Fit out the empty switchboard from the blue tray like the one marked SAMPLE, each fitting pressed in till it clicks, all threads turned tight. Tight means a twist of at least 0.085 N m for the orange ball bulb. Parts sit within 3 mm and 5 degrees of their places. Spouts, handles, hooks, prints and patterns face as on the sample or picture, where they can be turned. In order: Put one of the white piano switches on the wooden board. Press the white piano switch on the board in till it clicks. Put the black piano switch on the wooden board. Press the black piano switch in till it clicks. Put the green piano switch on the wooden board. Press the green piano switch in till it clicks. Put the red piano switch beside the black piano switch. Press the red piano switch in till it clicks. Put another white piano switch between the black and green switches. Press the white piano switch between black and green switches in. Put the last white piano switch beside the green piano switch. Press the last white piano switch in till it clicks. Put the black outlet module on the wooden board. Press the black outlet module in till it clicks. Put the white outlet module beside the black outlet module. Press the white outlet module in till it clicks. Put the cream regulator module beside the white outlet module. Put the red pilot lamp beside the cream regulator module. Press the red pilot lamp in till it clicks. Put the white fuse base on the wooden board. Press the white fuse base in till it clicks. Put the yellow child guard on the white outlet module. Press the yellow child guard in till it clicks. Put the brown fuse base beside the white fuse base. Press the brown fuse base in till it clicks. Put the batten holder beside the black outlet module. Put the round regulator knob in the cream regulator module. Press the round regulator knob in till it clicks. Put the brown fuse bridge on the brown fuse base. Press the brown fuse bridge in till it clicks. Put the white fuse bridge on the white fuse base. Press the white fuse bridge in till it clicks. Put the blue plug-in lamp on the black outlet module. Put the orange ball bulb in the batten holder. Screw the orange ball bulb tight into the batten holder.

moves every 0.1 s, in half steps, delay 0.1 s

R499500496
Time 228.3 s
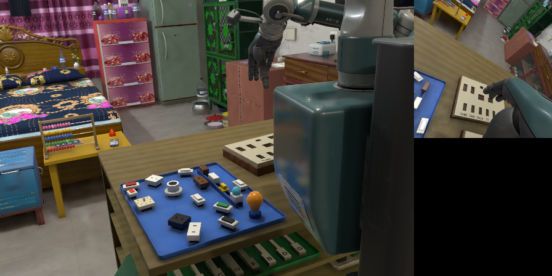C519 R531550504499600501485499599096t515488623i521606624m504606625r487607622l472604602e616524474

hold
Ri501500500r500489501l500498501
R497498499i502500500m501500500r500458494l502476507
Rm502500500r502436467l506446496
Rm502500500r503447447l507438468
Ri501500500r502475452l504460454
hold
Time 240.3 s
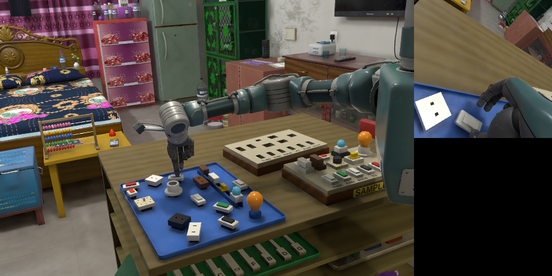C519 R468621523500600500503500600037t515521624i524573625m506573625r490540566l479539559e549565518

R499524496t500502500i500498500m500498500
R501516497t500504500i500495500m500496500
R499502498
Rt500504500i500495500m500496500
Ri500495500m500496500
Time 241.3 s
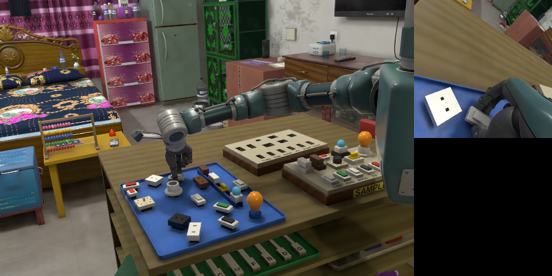C519 R467626522500600500503500600022t515527624i524563626m506565625r490540566l479539559e547568516

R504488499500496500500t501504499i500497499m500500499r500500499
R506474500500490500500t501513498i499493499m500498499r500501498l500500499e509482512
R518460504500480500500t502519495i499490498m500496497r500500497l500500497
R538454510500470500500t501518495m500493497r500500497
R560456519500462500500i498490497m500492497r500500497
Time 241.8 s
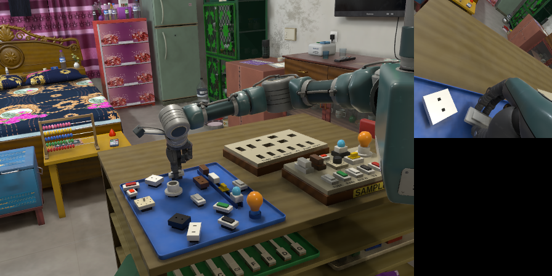C519 R468621523500600500496500600020t515528624i524562625m506564625r490540565l479539558e550564519

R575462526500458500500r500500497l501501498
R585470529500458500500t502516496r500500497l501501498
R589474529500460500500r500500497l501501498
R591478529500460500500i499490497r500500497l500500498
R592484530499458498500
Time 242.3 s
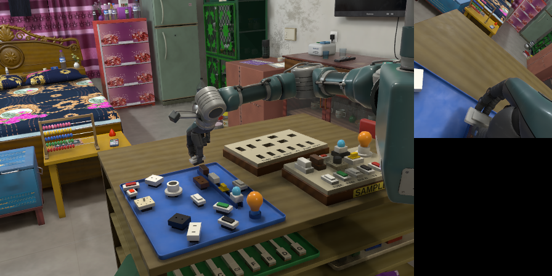C519 R487613529499600501462499592019t514528624i523562625m506563625r490540560l479540555e576559533

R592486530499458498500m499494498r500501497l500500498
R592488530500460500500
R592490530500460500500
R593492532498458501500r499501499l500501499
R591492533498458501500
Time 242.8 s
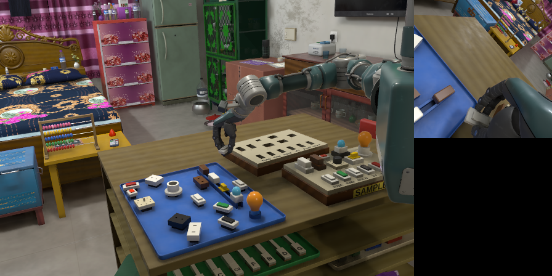C519 R510610537500600501432499573019t514528624i524561625m506563625r490541557l479540552e608555537

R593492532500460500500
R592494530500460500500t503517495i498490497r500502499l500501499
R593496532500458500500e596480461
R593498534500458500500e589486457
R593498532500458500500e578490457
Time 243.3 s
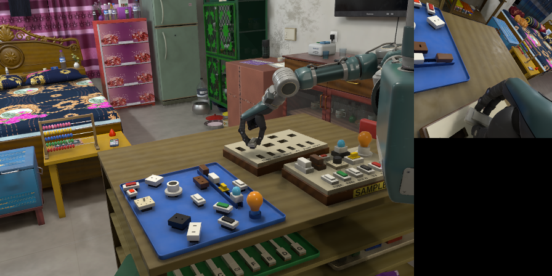C519 R533608546499600501410499544019t515528624i524562626m506563625r490543556l478542551e637548529

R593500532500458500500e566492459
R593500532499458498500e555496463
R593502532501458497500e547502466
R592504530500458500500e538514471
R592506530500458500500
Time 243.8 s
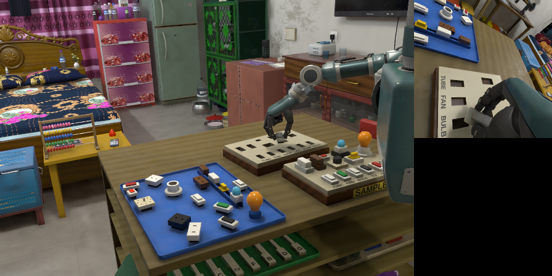C519 R557609555500600501401500510019t515528624i524562626m506563625r490543556l478542551e653547519

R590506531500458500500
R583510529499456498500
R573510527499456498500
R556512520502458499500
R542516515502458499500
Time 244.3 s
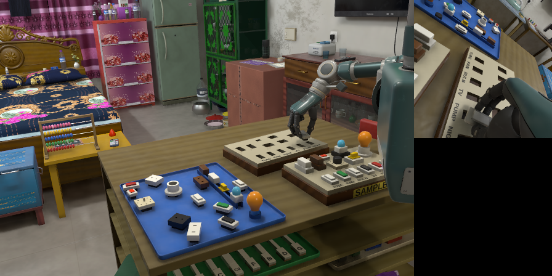C519 R578611563500600500403500474019t515528624i524562626m506563625r490543556l478542551e658551515

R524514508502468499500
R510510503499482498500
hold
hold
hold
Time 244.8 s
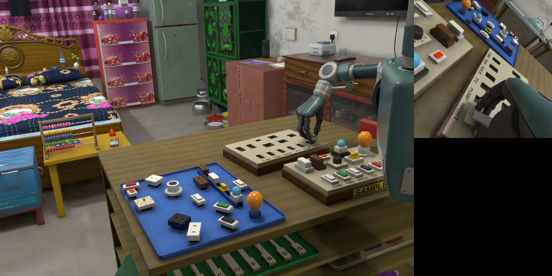C519 R585614565500600501412500453019t515528624i524562626m506563625r490543556l478542551e655552518

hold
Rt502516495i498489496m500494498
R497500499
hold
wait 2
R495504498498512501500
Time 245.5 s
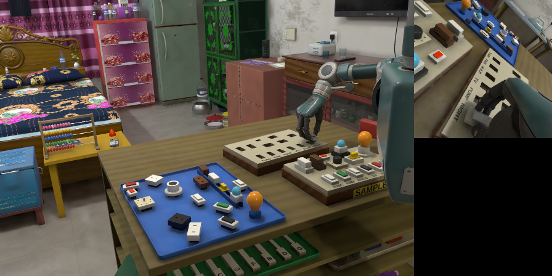C519 R584614565500600501412500453019t515528624i524561625m506563625r490543556l478542551e655552518

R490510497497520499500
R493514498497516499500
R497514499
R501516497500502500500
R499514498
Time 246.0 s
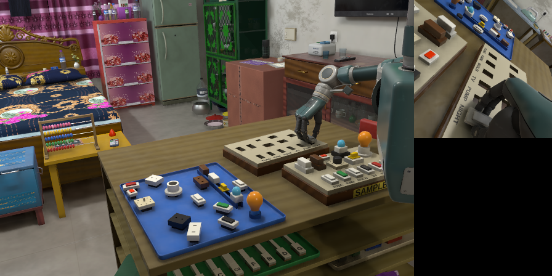C519 R583617565501600499408500462019t514527624i524561625m506563625r490543556l478542551e655552518

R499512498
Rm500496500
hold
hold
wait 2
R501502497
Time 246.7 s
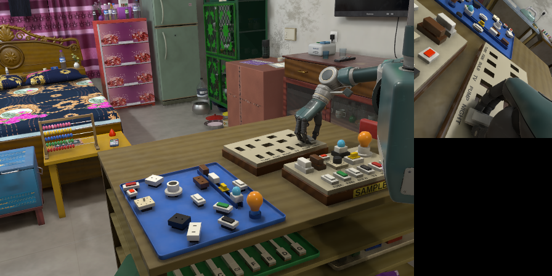C519 R583618565500600499407500463019t514527624i524561625m506563625r490543556l478542551e655552518

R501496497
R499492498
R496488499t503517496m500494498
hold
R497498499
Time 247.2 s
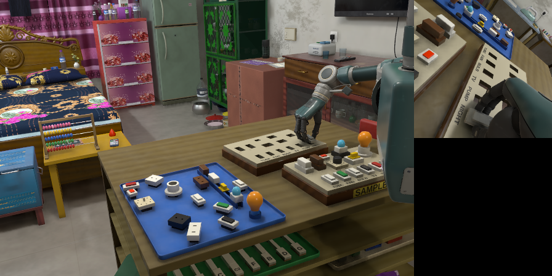C519 R583616566500600499407500462019t514528624i524561625m506563626r490543556l478542551e655552518

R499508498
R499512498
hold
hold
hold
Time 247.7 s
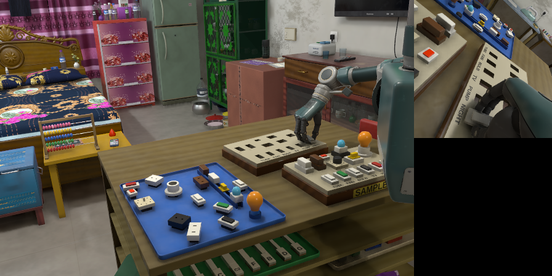C519 R583618565500600499407500462019t514527624i524561625m506563625r490543556l478542551e655552518

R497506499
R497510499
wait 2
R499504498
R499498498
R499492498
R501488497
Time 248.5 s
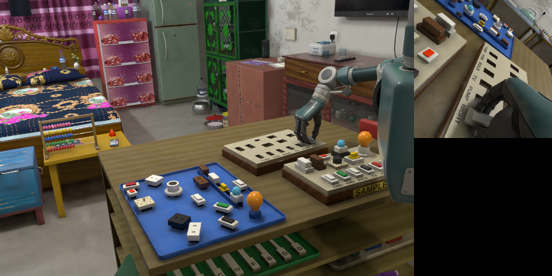C519 R583618565500600499407500462019t514527624i524561625m506562625r490543556l478542551e655552518

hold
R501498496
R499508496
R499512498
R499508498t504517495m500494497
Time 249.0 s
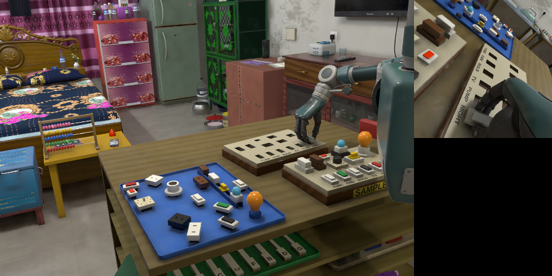C519 R583617565501600499407500462019t514527624i524561625m506563626r490543556l478542551e655552518

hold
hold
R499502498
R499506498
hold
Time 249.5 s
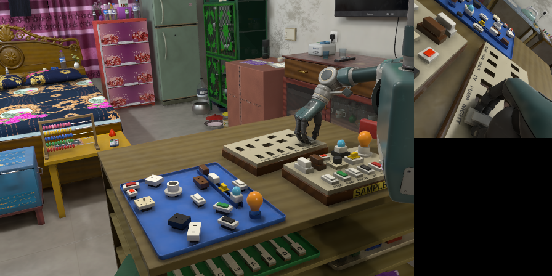C519 R583618565500600499407500462019t515527624i524561625m507563625r490543556l478542551e655552518

hold
R499502498t503513497i499492498m499496499
R499498498t501504499i500497499m500499499
R499496498t500499500i500501500m500501500
Rt500499500m500501500
Rt500498500i499502500m500502500
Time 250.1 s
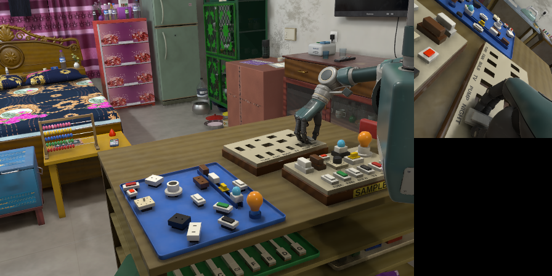C519 R583618565501600499407500462022t515526624i524562625m507564625r490543556l478542551e655552518

R499494498t500498500i500502500m500502500
R499484496t500495500i500508500m500507500r500499501l500499501
R494476496t500494500i500509500m500508500r500499502
R478478493503500501500t500497500r500498506l500499504
R463488492i500504500r500499504l501497505
